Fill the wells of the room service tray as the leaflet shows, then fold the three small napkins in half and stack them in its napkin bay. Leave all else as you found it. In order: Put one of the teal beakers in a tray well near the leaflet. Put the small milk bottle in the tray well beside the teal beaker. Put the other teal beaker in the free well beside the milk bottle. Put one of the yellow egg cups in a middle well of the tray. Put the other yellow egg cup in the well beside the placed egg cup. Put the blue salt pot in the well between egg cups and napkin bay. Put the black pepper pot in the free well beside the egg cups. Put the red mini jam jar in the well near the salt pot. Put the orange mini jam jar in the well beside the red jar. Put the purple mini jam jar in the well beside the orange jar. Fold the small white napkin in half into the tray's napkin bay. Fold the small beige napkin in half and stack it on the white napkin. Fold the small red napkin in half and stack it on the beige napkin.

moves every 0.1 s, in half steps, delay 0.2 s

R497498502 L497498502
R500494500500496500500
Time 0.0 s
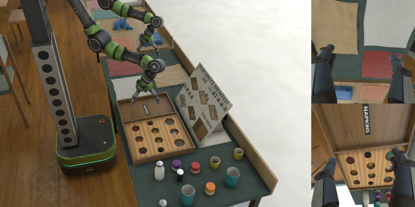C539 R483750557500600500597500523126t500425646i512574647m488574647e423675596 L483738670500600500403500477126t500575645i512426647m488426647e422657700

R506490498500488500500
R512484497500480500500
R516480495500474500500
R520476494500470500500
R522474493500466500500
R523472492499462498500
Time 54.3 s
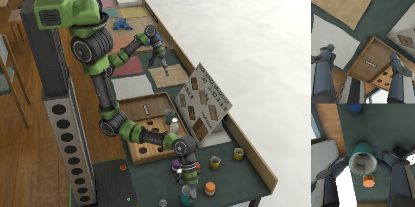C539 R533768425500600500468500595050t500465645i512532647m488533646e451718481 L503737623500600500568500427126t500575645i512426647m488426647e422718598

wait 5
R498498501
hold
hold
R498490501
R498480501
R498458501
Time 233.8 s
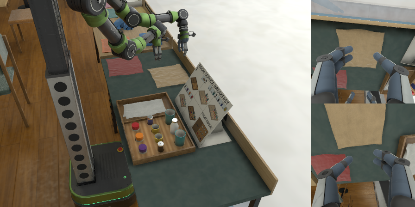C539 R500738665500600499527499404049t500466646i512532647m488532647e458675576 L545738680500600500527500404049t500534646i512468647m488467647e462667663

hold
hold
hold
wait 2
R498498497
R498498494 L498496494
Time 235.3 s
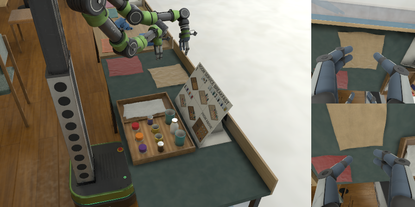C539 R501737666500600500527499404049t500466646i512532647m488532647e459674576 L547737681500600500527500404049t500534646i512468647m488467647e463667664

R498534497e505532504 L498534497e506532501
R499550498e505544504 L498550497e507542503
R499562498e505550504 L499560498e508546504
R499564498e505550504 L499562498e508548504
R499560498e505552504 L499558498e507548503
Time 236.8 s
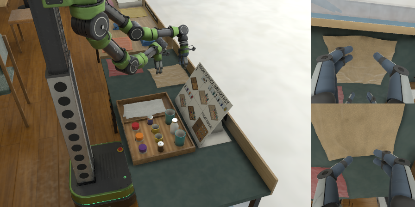C539 R501767666500600499527499404049t500466646i512532647m488532647e459702577 L547768681500600500527500404049t500534646i512468647m488467647e464695664

hold
hold
L496500498
hold
hold
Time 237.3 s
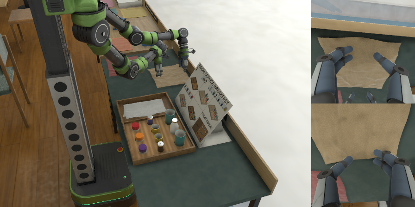C539 R501771666500600499527499404049t500466646i512532647m488532647e459708576 L547771681500600500527500404049t500534646i512468647m488467647e463700664

hold
R498506497 L498506497
R498514497 L498514497
R498526497 L498524497
R499534496 L497532499
R499538496500498500500 L497536499500498500500
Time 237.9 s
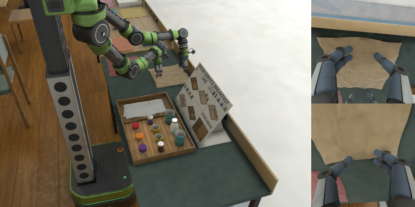C539 R501772666500600499527499404049t500466646i512532647m488532647e459708577 L546772681500600500527500404049t500534646i512468647m488467647e464700664

R498536494 L497534499
R498528497 L499526498
R498518497 L498516497
L498508497
R498504497
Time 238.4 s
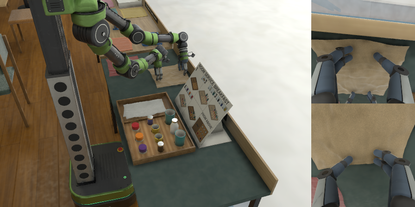C539 R501779666500600499528499404049t500466646i512532647m488532647e460707577 L546779681500600500528500404049t500534646i512468647m488467647e466698665

R498500497
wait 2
R499500498
R499502498 L497500499
R499504498 L497504499
R498506497 L498506497
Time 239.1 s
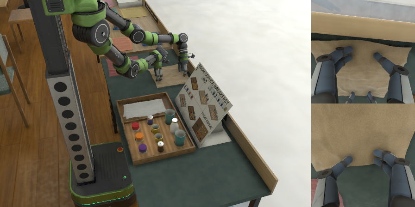C539 R501780666500600499528499404049t500466646i512532647m488532647e460707578 L546780681500600500528500404049t500534646i512468647m488467647e466698665

R498506497 L498506497
R498506497 L498506497
hold
hold
Rt500499500
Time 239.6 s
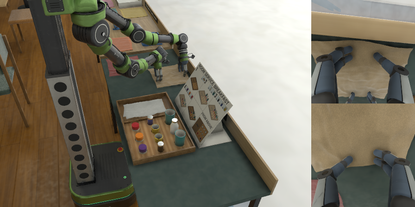C539 R501781666500600499528499404049t500467645i512533647m488533647e460706578 L547781681500600501528501404049t500534646i512467647m488467647e467697665

hold
Lt500501500i500499500
R498504497i500501500 L498504497
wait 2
Rt500503500i500496500m500496500 Lt500496500i500504500m500504500
Rt500505500i500495500m500495500 Lt500495500i500505500m500505500
hold
Rt500505500i500495500 Lt500495500i500505500m500505500
Rt500505500i500495500m500495500 Lt500495500i500505500m500505500
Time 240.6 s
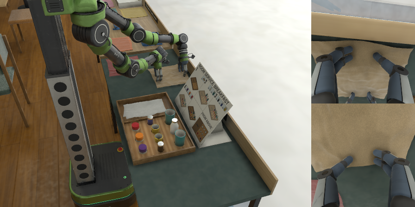C539 R501781666500600499528499404046t500468645i512530647m488532647e460706578 L547781682500600501528501404045t500531645i512469646m488468647e467696665

Rt500505500i500495500m500495500 Lt500495500i500505500
Rt500505500i500495500m500494500 Lt500495500i500505500m500501500
Rt500505500i500495500 Lt500495500i500505500
Rt500505500i500495500 Lt500495500i500505500
Rt500505500i500495500m500499499 L496504498t500494500i500505500m500501500
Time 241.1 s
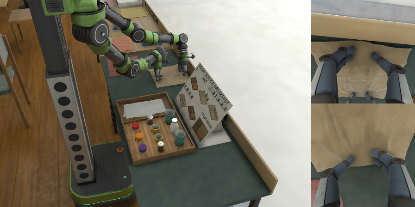C539 R501781666500600499528499404038t500472646i512523647m488531647e460706578 L547781681500600501528501404038t500526646i512474647m488468647e467696665

Rt500506500i500495500 Lt500494500i500505500
Rt500501500i500495500 Lt500494500i500506500
Ri500495500 Lt500493500i500506500
Ri500495500 Lt500493499i500506499
Ri500495500 Lt500493499i500503499
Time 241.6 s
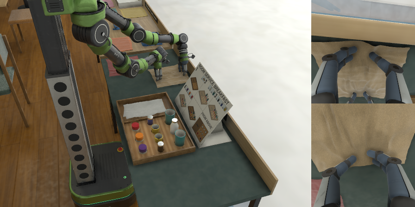C539 R500781666500600500528500404030t500475646i512516647m488529646e460706578 L547781681500600500528500404031t500522646i512478647m488468647e467697665

Ri500495500 Lt500493499i500502499
Ri500495500 Lt500494500
Ri500495500 Lt500495500i500501500
Ri500494500 Lt500495500
Ri500494499 Lt500494500
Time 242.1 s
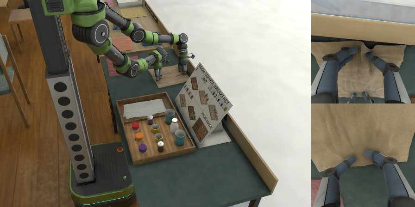C539 R501781666500600500528500404028t500474646i512510647m488530646e460707578 L547781682500600500528500404022t500513646i512479647m488468647e467697665

R498506497t500502499i500498499 L494506499t500494500
Rt500511497i500492496m500493499 Lt500493500
Rt500519493i500486493m500486497 Lt500493499
Rt500523490i500482491m500482495 L494506502t500492499
Rt500517492m500482495 Lt500489495i500507498m500508499
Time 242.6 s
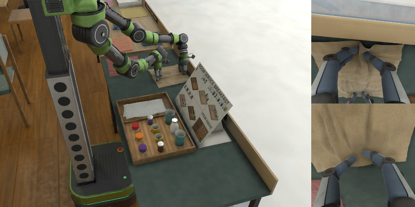C539 R501781665500600499528499404020t500480644i512504645m488529646e460706578 L547781681500600500527500404018t500509647i512480647m488468647e467697665

Rt500511496i500489496m500488497 Lt500482489i500515495m500515496
R499502498t500509497 Lt500478486i500520493m500521495
Rt500510497i500488495m500496500 Li500515494m500517495
Rt500511496i500486494m500496500 Lm500510497
R498504497 L495502496t500486492i500516495
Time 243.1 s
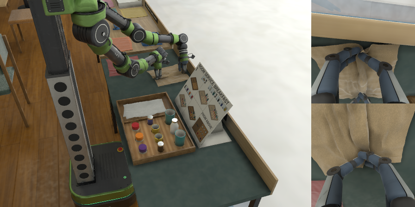C539 R500782666500600499528499404000t500493640i512497643m488509641e460707578 L547781682500600500528500404000t500496641i512485645m488482644e467697665

Rt500512495m500496499 L496504498
Rm500495498 Li500516494
Rt500513494 Lt500486491i500517494m500508498
hold
hold
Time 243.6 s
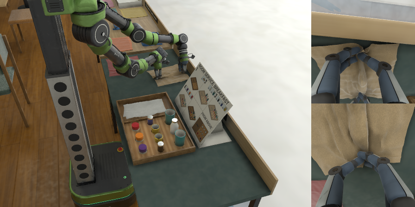C539 R501782666500600499528499404000t500495641i512496644m488508642e460706578 L547781681500600501528501404000t500495642i512485645m488483644e467697665

Lt500485491m500509497
R498504497m500494498
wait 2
R498500497 L496502498i500518494
R499496498 L496498498
R499490498t500513493 L496492498
R499484498 L495484496
R498478497 L497478495i500518493
R498476497 L497474495
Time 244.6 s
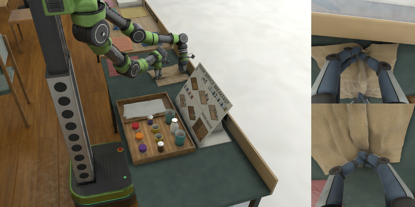C539 R501781666500600499528499404000t500495641i512496645m488508643e460707578 L546781682500600500528500404000t500495642i512485646m488483644e466698665

R498476497 L498474497
R499476498 L498476497
R499476498 L499478498
R499476498 L499476498
R499480498 L499480498
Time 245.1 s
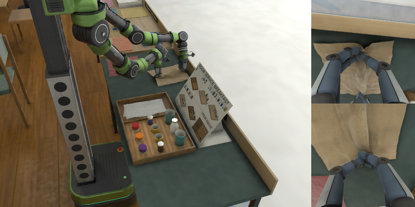C539 R501776666500600499528499404000t500495641i512496645m488508643e459707577 L546776681500600500528500404000t500495642i512485646m488483644e464699664

R499484498 L499482498
hold
hold
L496496498
hold
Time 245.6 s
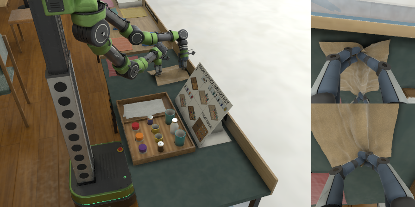C539 R501774666500600499528499404000t500495641i512496645m488508643e459708577 L546774681500600500528500404000t500495642i512485646m488483644e464700664

hold
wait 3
R499494498 L499494498
R499484498e502482503 L499484498e506480501
R499468498e502466503 L499468498e506464501
R499450498e502452503 L498450497e504450502
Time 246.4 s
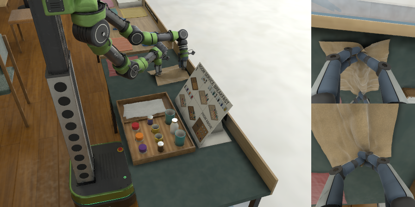C539 R501773666500600499528499404000t500495641i512496645m488508643e459707577 L546773681500600500528500404000t500495642i512485646m488483644e464700664

R498436497e501446502 L498436497e503446501
R498434497e501444502 L498434497e503444501
R498438497e501444502 L498436497e503442501
R498442497e502442503 L498442497e504440502
R499444498e502440503 L498444497e504440502
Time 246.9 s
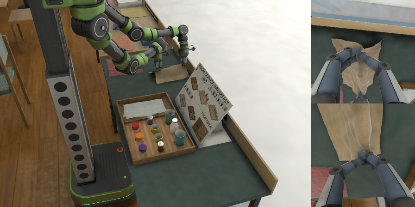C539 R501763666500600499528499404000t500495641i512496645m488508643e459698576 L546763681500600500528500404000t500495642i512485646m488483644e463690664

R499444498e502440503 L499444498e506438501
R499442498e502442503 L499442498e504440502
R498444497e502442503 L499442498e504440502
R498444497e502442503 L498444497e504440502
R498444497e502442503 L498442497e504440502
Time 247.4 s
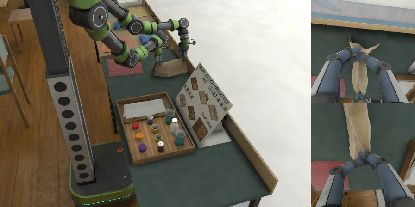C539 R501752666500600499528499404000t500495641i512496645m488508643e459686577 L546752681500600500528500404000t500495642i512485646m488483644e463679664

R498444497e502442503 L498444497e504440502
R498450497e502442503 L498450497e507438503
R498464497e503448505 L496464498e507446503
hold
hold
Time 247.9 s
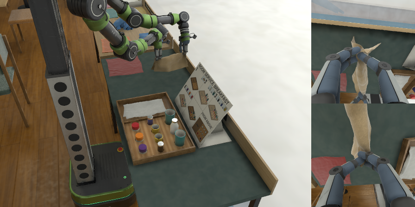C539 R501741666500600499528499404000t500495641i512496645m488508643e459675576 L546741681500600500528500404000t500495642i512485646m488483644e464668664

hold
hold
hold
hold
L498496497
